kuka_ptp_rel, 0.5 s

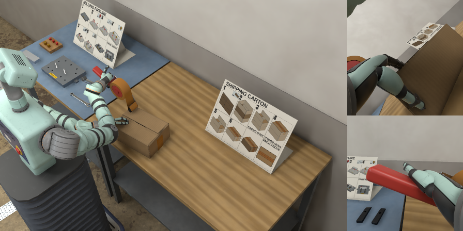R joints 53 -2 -58 74 0 -61 131, 521 207 199, 37 69 -62, 93 -23 30, 0, tips 54 80 66, 18 34 68, 4 36 62. L joints 22 21 -68 104 -34 -59 97, 397 -44 78, 61 -29 -73, -67 30 -68, 81, tips 13 13 102, 18 -88 104, 3 -91 106. Torso joints 373. Base. Camera -312 -1283 1643, 45 52 -73, 72 -69 -5

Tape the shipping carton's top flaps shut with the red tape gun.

R: PTP_REL {A1 6.05, A2 -3.01, A3 -6.44, A4 -8.94, A5 1.13, A6 0.97, A7 6.74}
L: PTP_REL {A1 -0.11, A2 -0.16, A3 -0.16, A4 -1.19, A5 -1.14, A6 0.69, A7 0.99}
L: GRIP(74.9)
L: SET_thumb({thumb_x -1.0, thumb_y -2.4, thumb_z 0.5})
L: SET_middle({middle_x -0.2, middle_y 1.0, middle_z -0.8})
